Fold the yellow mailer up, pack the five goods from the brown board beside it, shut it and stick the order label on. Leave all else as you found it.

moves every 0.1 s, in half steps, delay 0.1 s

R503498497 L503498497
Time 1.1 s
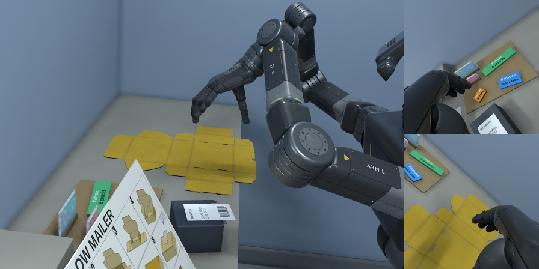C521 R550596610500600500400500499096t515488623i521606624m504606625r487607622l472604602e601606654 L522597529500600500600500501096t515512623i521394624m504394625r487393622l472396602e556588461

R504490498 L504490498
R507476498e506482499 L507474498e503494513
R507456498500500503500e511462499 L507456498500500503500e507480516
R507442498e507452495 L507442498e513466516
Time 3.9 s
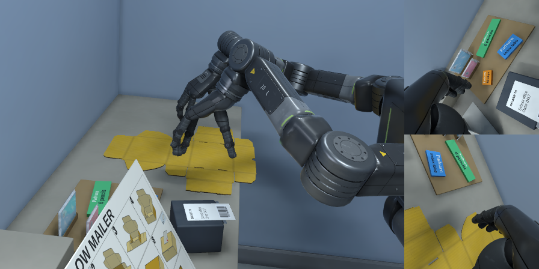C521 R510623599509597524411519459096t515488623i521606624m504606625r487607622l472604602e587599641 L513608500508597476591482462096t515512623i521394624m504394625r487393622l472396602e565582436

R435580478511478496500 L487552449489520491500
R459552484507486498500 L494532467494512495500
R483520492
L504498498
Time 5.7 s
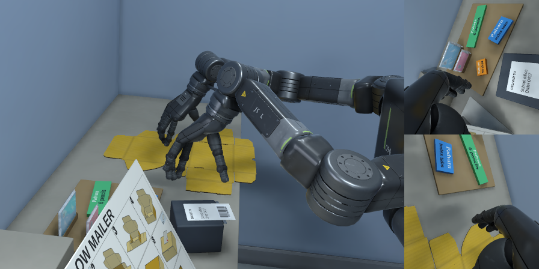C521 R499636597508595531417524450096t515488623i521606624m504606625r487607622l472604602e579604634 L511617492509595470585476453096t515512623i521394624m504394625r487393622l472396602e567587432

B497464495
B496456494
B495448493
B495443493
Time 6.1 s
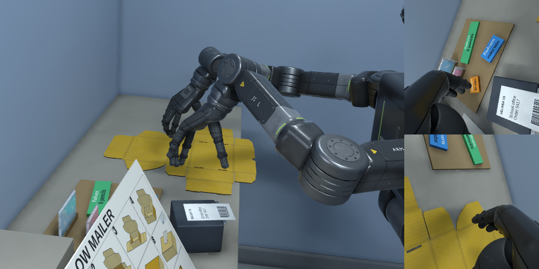C521 R502637616509595531416524452096t515488623i521606624m504606625r487607622l472604602e582604649 L512617512509595469584476452096t515512623i521394624m504394625r487393622l472396602e567587448

B494440492
B494436492
B494435492
B494435492
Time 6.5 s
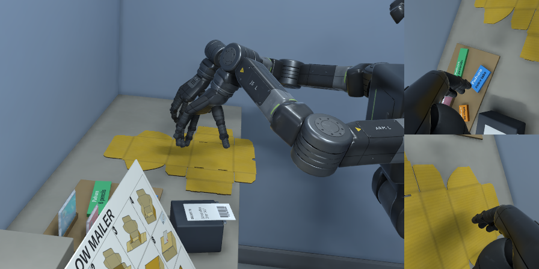C521 R506637646510595531415524454096t515488623i521606624m504606625r487607622l472604602e587604676 L514617541508595469583476450096t515512623i521394624m504394625r487393622l472396602e568587475

B494438491
B495441492
B496446493
B496453494
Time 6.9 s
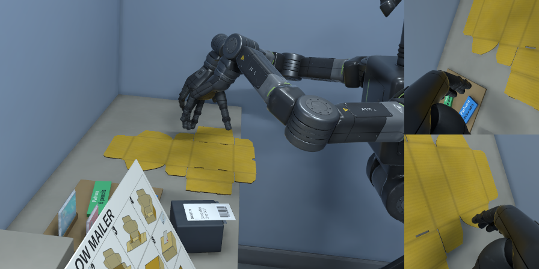C521 R512637676510595530414524456096t515488623i521606624m504606625r487607622l472604602e593604704 L517617571507595468582476448096t515512623i521394624m504394625r487393622l472396602e569587503

B496460495
B497468496
B498477497
B499487498
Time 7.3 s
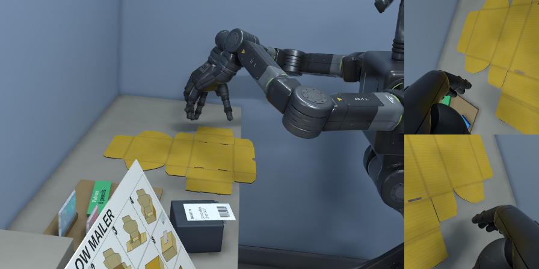C521 R515637694511595530413524457096t515488623i521606624m504606625r487607622l472604602e597604722 L519617588507595468581476447096t515512623i521394624m504394625r487393622l472396602e570587522

hold
hold
hold
hold
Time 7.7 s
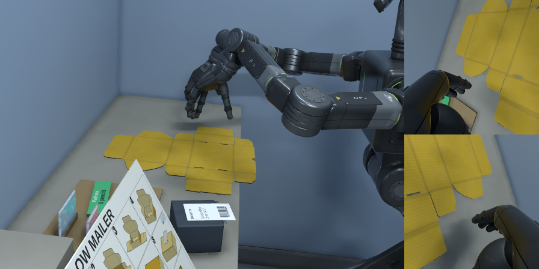C521 R515637695511595530413524457096t515488623i521606624m504606625r487607622l472604602e598604725 L519617590507595469581476446096t515512623i521394624m504394625r487393622l472396602e571587525

hold
hold
hold
hold
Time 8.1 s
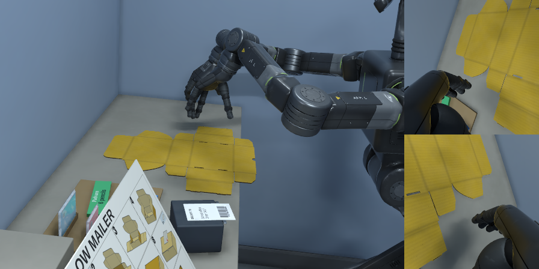C521 R516637696511595530413524457096t515488623i521606624m504606625r487607622l472604602e598604726 L519617591507595468581476447096t515512623i521394624m504394625r487393622l472396602e570587526

R501510498 L491530482
R503522500 L480562468
R503532503 L474584459
R504530501 L474580459
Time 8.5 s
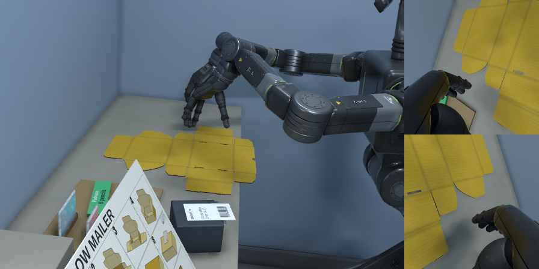C521 R516640696511595530413524457096t515488623i521606624m504606625r487607622l472604602e598605726 L516625587507595468581476447096t515512623i521394624m504394625r487393622l472396602e571591524

R504530501 L476580460
R504530501 L476580460
R503532503 L476580460
R502528501 L475576461500502500500e510528488
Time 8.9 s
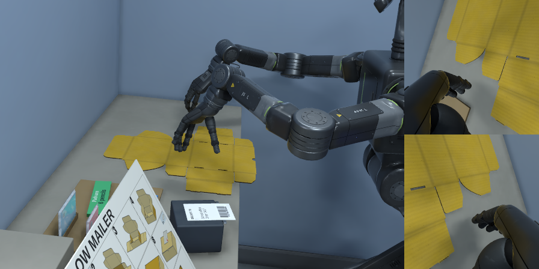C521 R516647696511595530413524457096t515488623i521606624m504606625r487607622l472604602e600608726 L511641579507595468581476447096t515512623i521394624m504394625r487393622l472396602e574599520

R502518501501500498500 L485548475
hold
L501498498
hold
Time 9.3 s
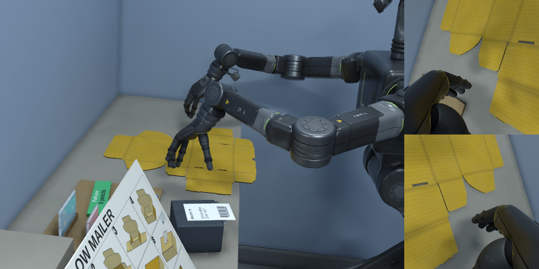C521 R516650697512594531413525457096t515488623i521606624m504606625r487607622l472604602e600609726 L508650575507595468580476446096t515512623i521394624m504394625r487393622l472396602e575603518

hold
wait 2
R503498500 L503496500
L504496501
hold
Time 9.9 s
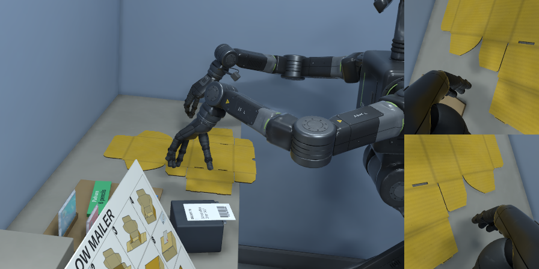C521 R516650697512594531413525457096t515488623i521606624m504606625r487607622l472604602e600609726 L508650575507595468580476446096t515512623i521394624m504394625r487393622l472396602e575603518

hold
L501498498
hold
R506518492 L505520494
R511556480 L512558482500498500500
R513578477 L519578477
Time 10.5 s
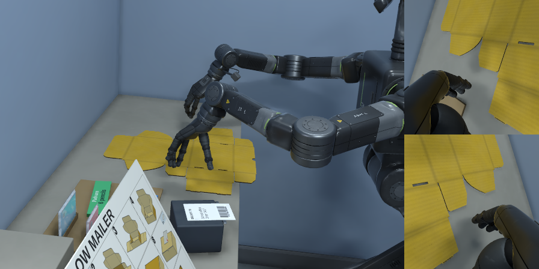C521 R516651697511595531413524457096t515488623i521606624m504606625r487607622l472604602e600610726 L508651575507595468580476446096t515512623i521394624m504394625r487393622l472396602e575603517

R513566484499498502500 L517568483
R509536495 L509538495
R506514499 L506516499
hold
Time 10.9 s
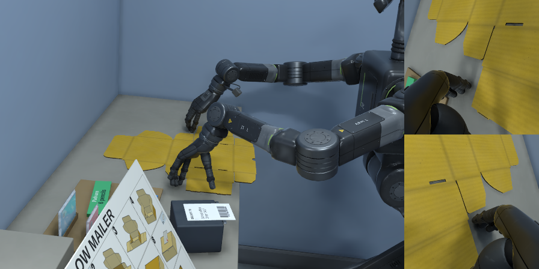C521 R518663693510595530413523456096t515488623i521606624m504606625r487607622l472604602e603616726 L510663572507595469581476446096t515512623i521395624m504394625r487393622l472396602e578609515

hold
L503506500500500497500
Ri501500500 Li502500500
R505502504503500497500 L504502501m501500500
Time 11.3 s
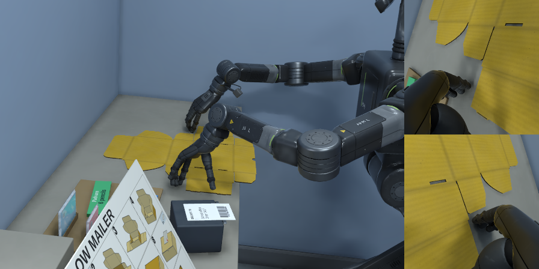C521 R518664693509595530413522456096t515488623i520606624m504606625r487607622l472604602e603616726 L511664572506595469581478446096t515512623i520394624m503394625r487393622l472396602e579610514

R507498503 L507498503
R515496504 L513498503
R521496499 L521498499
R535496482501502498500m501500500 L531498481
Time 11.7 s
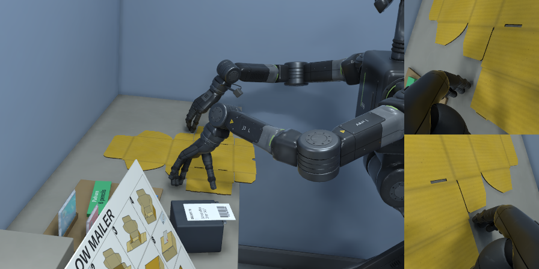C521 R519663694510595530413523456096t515488623i521607624m504607625r487607622l472604602e603616727 L511663572506595469581477447096t515512623i521393624m504394625r487393622l472396602e579610514

R541496461i501498501e509498508 L536498462498502499500
R547498448500502500500m500499500 L537498448
R544498448500502500500m499500500 L536498449500504497500i501502501
R541498456 L532498457
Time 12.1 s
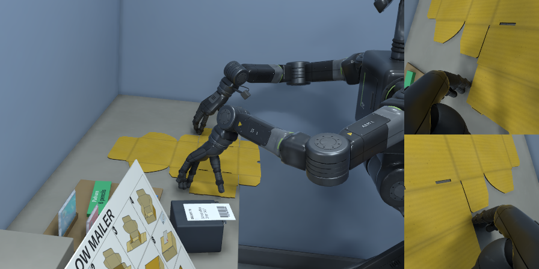C521 R526663688510595530412523458096t515488623i521606624m505606625r487607622l472604602e606616729 L518663566506595469581477446096t515512623i522393624m504394625r487393622l472396602e584609507

R536498465500502497500 L528500466i500502501
R524498480 L518500481500500500500
R509494492 L506496492
R492474501500500500500 L491474498
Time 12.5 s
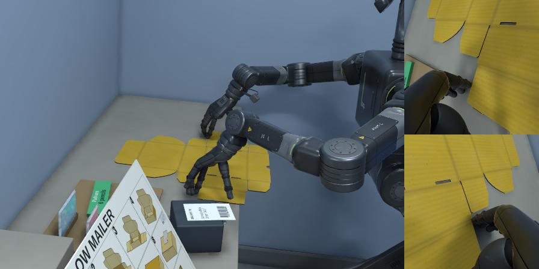C521 R533663681511595530412524459096t515488623i521605624m504606625r487607622l472604602e607617729 L523663559507595469580476445096t515512623i522394624m504394625r487393622l472396602e589609501

R480450502 L482450501i499502500e485474509
R480434502i499501500 L482432503i499500500
R489434501 L489434501
R497456500 L494454501i500498500
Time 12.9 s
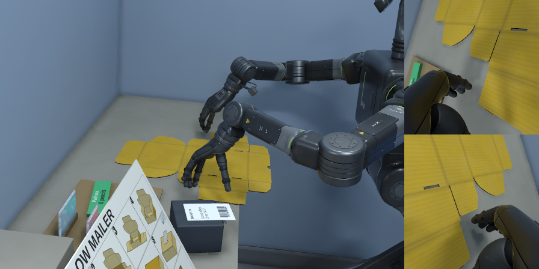C521 R530655681511595530412524459096t515488623i522605624m504606625r487607622l472604602e604614728 L520656559507595469580476445096t515512623i521396625m504394625r487393622l472396602e587605501

R500478500
hold
R500498500
hold
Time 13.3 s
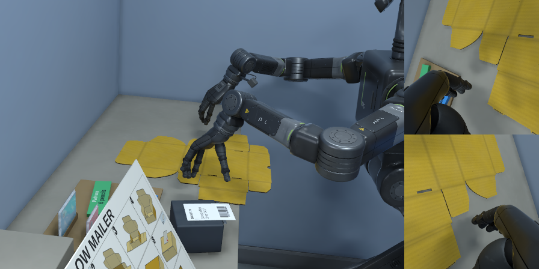C521 R530650681511595530412524459096t515488623i521604625m504606625r487607622l472604602e603612728 L519650559507595469580476445096t515512623i521396625m504394625r487393622l472396602e586603502

Lt505497501i500496498m500499500
Lt534476502i501488495m500492499r500497499
Lt557446489i503472484m500478495r499488496l498496497
Lt554419469i505464475m500465486r497475488l494493495
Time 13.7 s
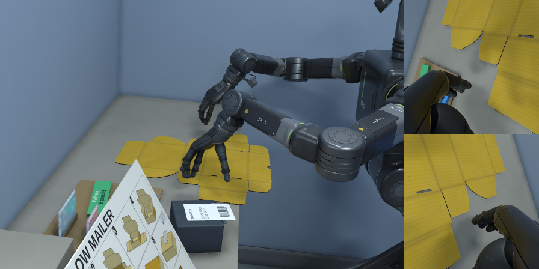C521 R529650681511595530412524459096t515488623i521604625m504606625r487607622l472604602e603612727 L519650559507595469580476445096t534501625i521391623m504389625r487392621l472396602e586603502

Lt517410453i505471477m500468483r496472484l491487489
Lt488432461m500480488r496480486l490484486
Li501494493m500489491r498489491l493488489
Lt489488492i500498497m500494494r499493493
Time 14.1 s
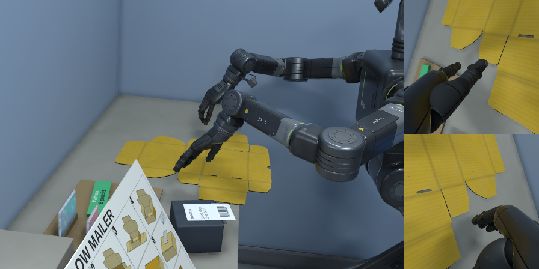C521 R529650681511595530412524459096t515488623i521604625m504606625r487607622l472604602e603612727 L519650559507595469580476445035t568405579i527358599m504353608r483362605l463383592e586603502

Lt492495498m500495494r499494493l499497497
R497494500490510497500 L521504509506504502500l500500499
R490486502469528493500 L554514526517510508500
R485480503452542489500 L581522540526516513500r500499499
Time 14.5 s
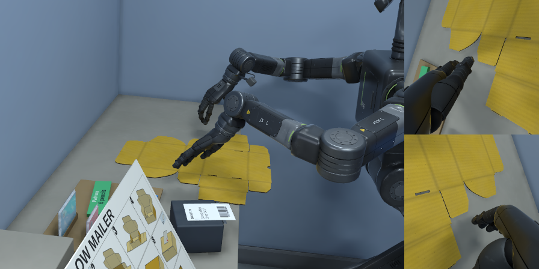C521 R529649681514596525411523462096t515488623i521604625m504606625r487607622l472604602e603612727 L521651561505596471579478443030t557397575i526357597m504347602r482356598l461380589e587603501

R482476506445548489500 L590526545530518514500l499496495
R483478505444548486500 L592528546530518511500
R485480506444548486500 L588528543530518511500
R485482506444550486500e518510512 L587530545530518511500
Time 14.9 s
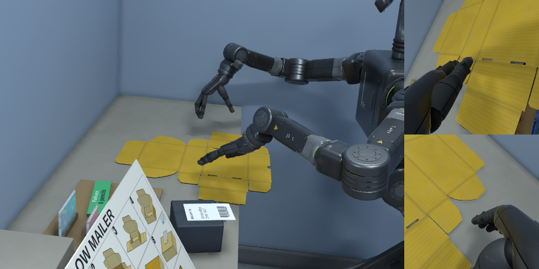C521 R526645680524595482404521484096t515488623i521604625m504606625r487607622l472604602e604614728 L538657570494599490573498431030t556397575i526357597m504347602r482355597l461380589e599608492

R484484507446550487500 L587530545531516512500e555510470
R485486506446548487500 L589530546531516512500
R485488506445548489500 L589530546530518514500
R482492506447548486500 L581534553525516510500
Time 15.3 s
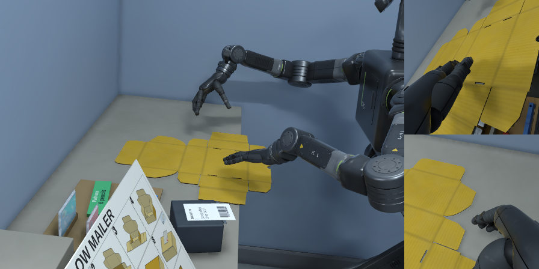C521 R522642679519578441405529508096t515488623i521604625m504606625r487607622l472604602e609616730 L555663580485598513563519425030t556397575i526357597m504347602r482355597l461380588e610610486

R475492505448546481500 L568536563518512507500
R465496502448542476500 L553538574510506503500
R455502505447540467500 L541542582
R447506506446540464500 L533542583
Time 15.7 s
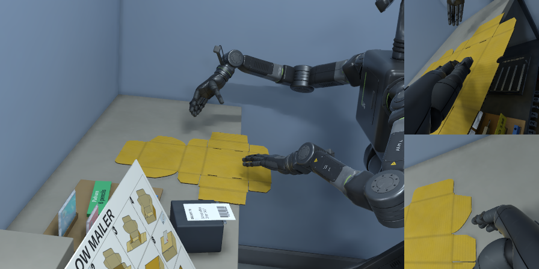C521 R516640679505549413415548523096t515488623i521604625m504606625r487607622l472604602e611621730 L568670594482595524557530423030t556396575i526357597m504347602r482355597l461380588e614620487

R444508506449540464500 L526542575
R444512506449538464500 L520538555
R448512504449538464500 L511534527
R449520503452538461500 L505530507
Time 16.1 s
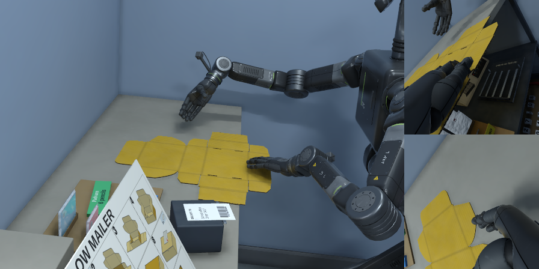C521 R503641681488516402437575520096t515488623i521604625m504606625r487607622l472604602e605625723 L573679607482595524557530424030t556396575i526357597m504347602r482355597l461380588e611636499

R448530501454536458500 L501528498
R446538500455534454500 L503524497
R446544500455534451500
R457534486465526461500 L501506498m500501502r500502503l499498497
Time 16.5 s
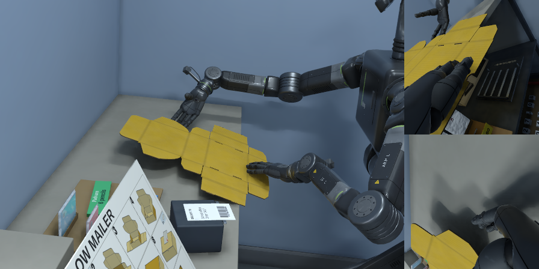C521 R492647681465491407467594504096t515488623i521604625m504606625r487607622l472604602e597626714 L573683607481595525557531424031t556396575i526356597m504346601r482353595l461379588e613639500

R476518463481514479500 L501502498l499498496
R491504444 Lm500501502r501503504l499498496
R498500439 Lr500502502l499498495
R496500438 Lm500501501
